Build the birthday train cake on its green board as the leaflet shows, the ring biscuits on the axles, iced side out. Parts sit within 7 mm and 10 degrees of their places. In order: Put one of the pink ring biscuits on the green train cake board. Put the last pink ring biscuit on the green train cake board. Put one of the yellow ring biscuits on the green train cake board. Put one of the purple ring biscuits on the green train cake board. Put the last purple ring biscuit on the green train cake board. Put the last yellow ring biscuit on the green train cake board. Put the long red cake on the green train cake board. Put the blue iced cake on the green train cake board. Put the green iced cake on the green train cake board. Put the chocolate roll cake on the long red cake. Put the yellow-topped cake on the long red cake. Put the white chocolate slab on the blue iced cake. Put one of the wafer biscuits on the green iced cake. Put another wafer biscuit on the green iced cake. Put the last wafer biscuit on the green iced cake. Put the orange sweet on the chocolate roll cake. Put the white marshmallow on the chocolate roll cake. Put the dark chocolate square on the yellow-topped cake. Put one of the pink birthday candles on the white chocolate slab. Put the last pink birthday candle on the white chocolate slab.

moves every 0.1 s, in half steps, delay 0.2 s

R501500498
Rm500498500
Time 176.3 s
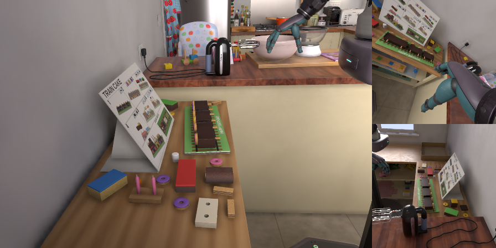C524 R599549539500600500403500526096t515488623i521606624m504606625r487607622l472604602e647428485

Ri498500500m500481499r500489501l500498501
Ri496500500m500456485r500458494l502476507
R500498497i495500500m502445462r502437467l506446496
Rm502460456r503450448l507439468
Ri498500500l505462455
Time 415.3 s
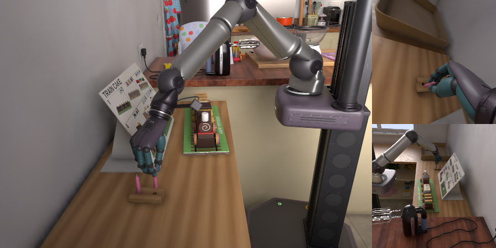C524 R477600413501600500440500420002t515537625i524556626m506552626r490540563l479539557e546504491

R521466636501530498500
R521466636501530498500
R524468635501530498500
R526468635503530500500
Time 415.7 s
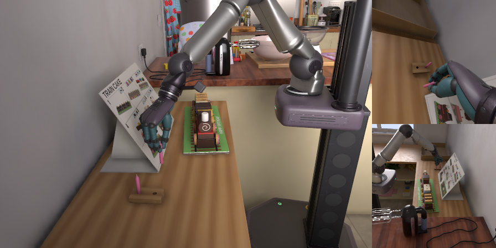C524 R480594434501600499427501432002t515537625i524556626m506552626r490540563l479539557e555492500

R528468636502530501500
R529468634502530501500
R529468634502532501500
R531470635502532501500
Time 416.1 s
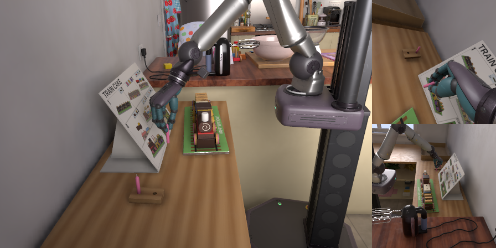C524 R484589456502600500416501445002t515537625i524556626m506552626r490540563l479539557e566483508

R531470635503532502500
R531472635503532502500
R532472634503532502500
R538474633503534502500
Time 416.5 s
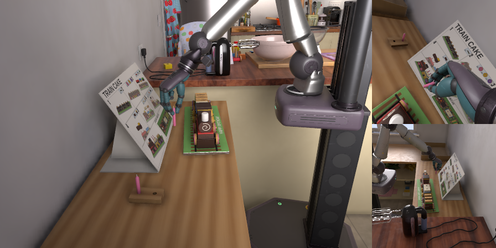C524 R489584478500600500408500462002t515537625i524556626m506552626r490540563l479539557e578477514

R547476630502534504500
R563482624500536503500
R578490615500536500500
R586504596498534499500
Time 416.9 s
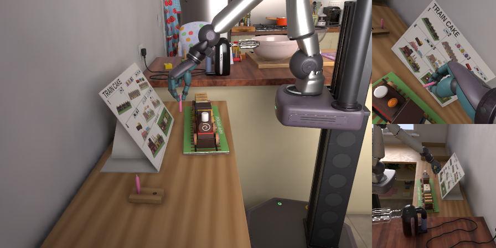C524 R495580500499600502402499480002t515537625i524556626m506552626r490540563l479539557e590473517

R587518577500530497500
R575526554497524498500
R558526536500518497500
R533518519498510499500
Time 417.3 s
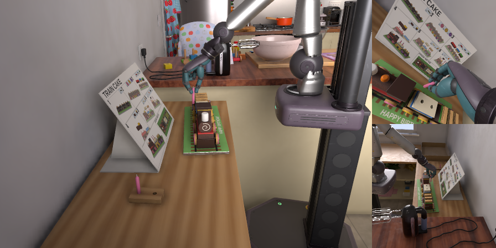C524 R508580516499600501400499500002t515537625i524556626m506552626r490540563l479539557e603471516

hold
hold
hold
hold
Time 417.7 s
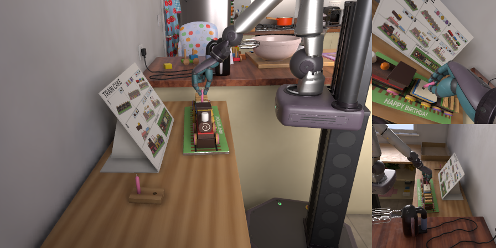C524 R515583521500600500400500508002t515537625i524556626m506552626r490540563l479539557e606471515

R502500501
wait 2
R502502504501500498500
R502504504501500496500
R502508504
R502510504
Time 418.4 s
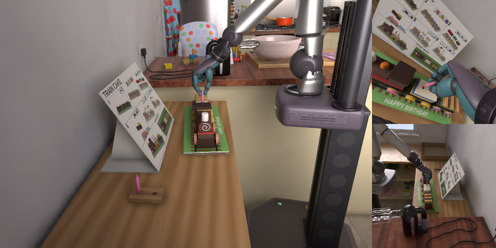C524 R515584521500600500400500507002t515537625i524556626m506552626r490540563l479539557e606471515

R502514501
R502514501
R502514501
R502514501
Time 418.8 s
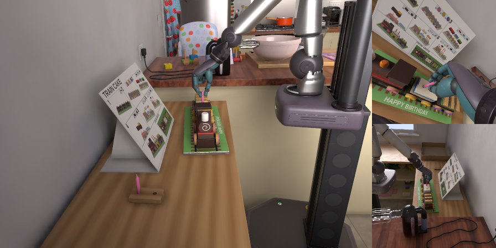C524 R515585521502600500400502507002t515537625i524556626m506552626r490540563l479539557e604471515

R502514501
R502512501
hold
hold
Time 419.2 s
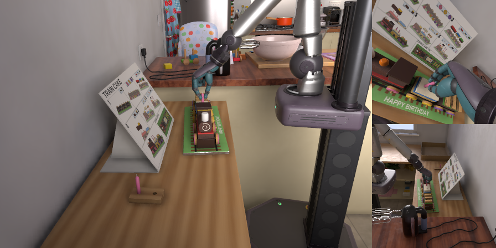C524 R515588521502600500400502507002t515537625i524556626m506552626r490540563l479539557e602471516

hold
hold
hold
hold
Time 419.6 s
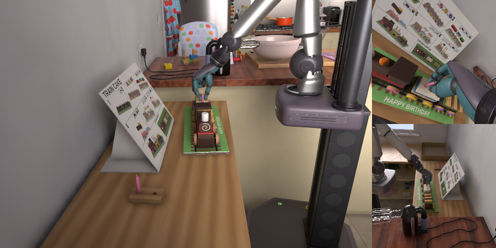C524 R515589521502600500400502507002t515537625i524556626m506552626r490540563l479539557e601471516

hold
hold
Rt500503499i500498500m500498499r500500499
Rt500501500i500499500m500499500
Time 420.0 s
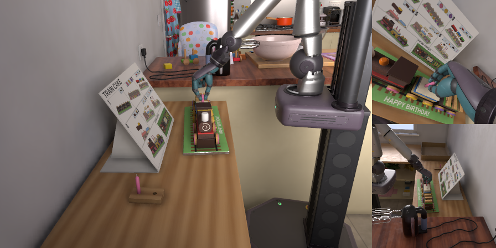C524 R515589521502600500400502507002t515537625i524556626m506552626r490540563l479539557e601471516

Rt500499500i500501500m500501500r500500501
Rt500497500i500503500m500503500r500500501
Rt500495500i500505500m500505500
R502500501t500494499i500508499m500512499r500500501l500500501
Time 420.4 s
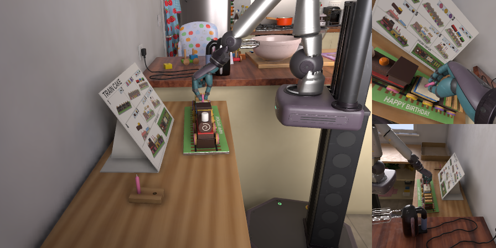C524 R515589521502600500400502507003t515536625i524556626m507552626r490540563l479539557e601471516

Rt500497499i500504499m500508499r500500502l500500502
hold
R502490501t500494500i500506500m500507500
R502466501m500506500l500500501
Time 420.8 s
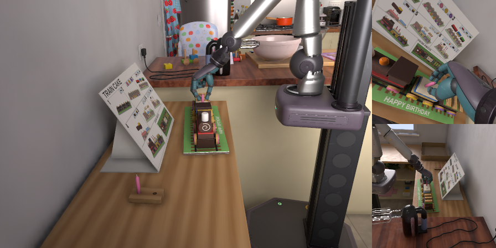C524 R515589521502600500400502507017t515531624i524563625m507562625r490540564l479539558e601471516

R497446493500498500500r500500501
R487440473498492499500
R471450447497488498500
R455468416495482497500
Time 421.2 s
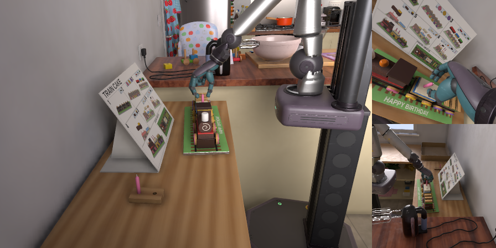C524 R515586521502600500400502507027t515526624i524568625m507568625r490540565l479539559e605471515

R443484395495480497500
R438496381495478497500
R438504377495478497500
R441510374494478498500
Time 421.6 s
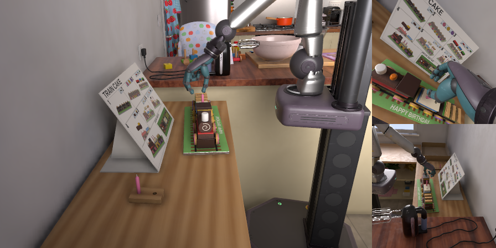C524 R509578510504600499400504499029t515525624i524569625m507569625r490540566l478539560e604471515

R442514372494478498500
R443518373496480499500
R446518373496482499500
R449520372497482500500
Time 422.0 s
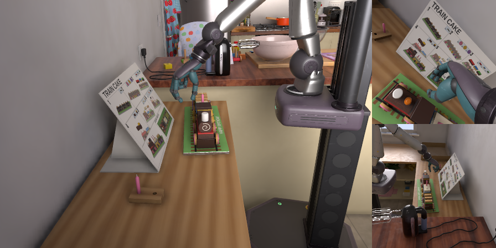C524 R498580489506600497401505486029t515525624i524569625m507569625r490540566l478539560e590473514

R452520372499484502500
R453522370499484502500
R455522371500486503500
R455522371500486503500
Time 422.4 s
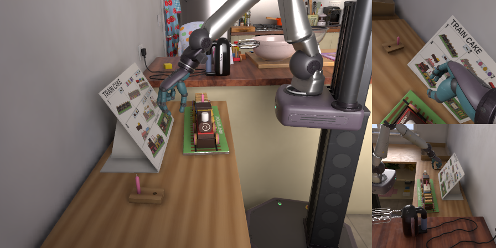C524 R488583468507600496403506475029t515525624i524569625m507569625r490540566l478539560e577478507

R457524371500486503500
R457526371501486506500
R457528371501488506500
R455532374503488507500
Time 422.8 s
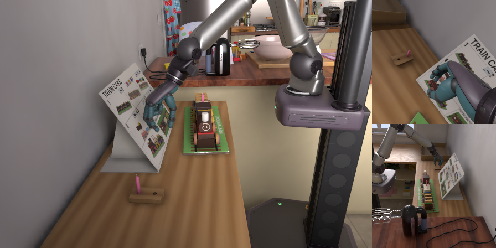C524 R480587446507600497406506467029t515525624i524569625m507569625r490540566l478539560e566485497

R454536379503490507500
R457538385501490508500
R464536400500492507500
R473530424500494507500
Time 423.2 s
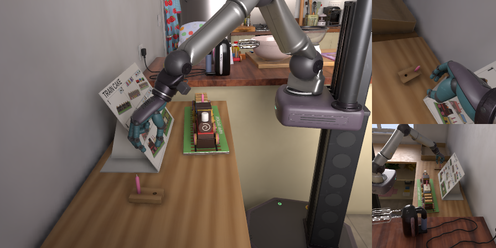C524 R472593425504600499408504461029t515525624i524569625m507569625r490540566l478539560e557496484

R483522448499496504500
R490512473
hold
hold
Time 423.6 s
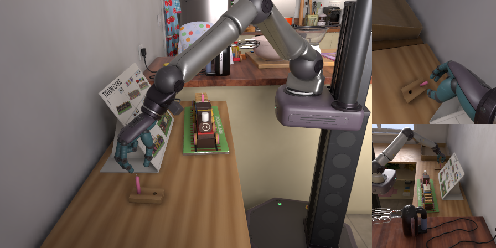C524 R466598411501600500410501457029t515525624i524569625m507569625r490540566l478539560e552506474

hold
hold
R503498502
hold
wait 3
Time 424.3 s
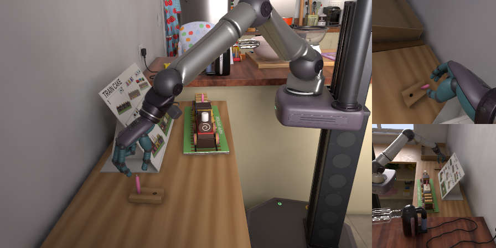C524 R465599410500600500410500457029t515525624i524569625m507569625r490540566l478539560e552508473

R503496502
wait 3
R502510501502498501500t500504500i500497500m500497500
R500520503t500505500i500496500m500495500
R502532501t500505500i500496500
R502534501t500504500i500496500m500495500
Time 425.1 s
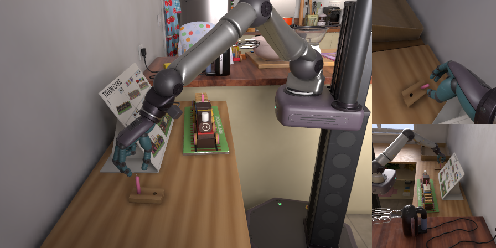C524 R465600410500600500410500457025t515527624i524567625m507567625r490540566l478539560e552508473

R503534502t500504500i500496500m500495500
R503532502t500504500i500496500m500495500
R503524502t500504500i500496500m500495500
Rt500504500i500496500m500495500
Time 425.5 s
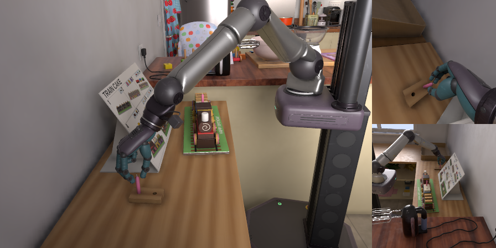C524 R465606410500600500410500456014t515532624i524562625m507561625r490540566l478539560e551510472

R502502501t500504500i500496500m500495500
Rt500504500i500495500m500495500
Rt500505500i500495500m500495500
Rt500502500i499499500m500499500
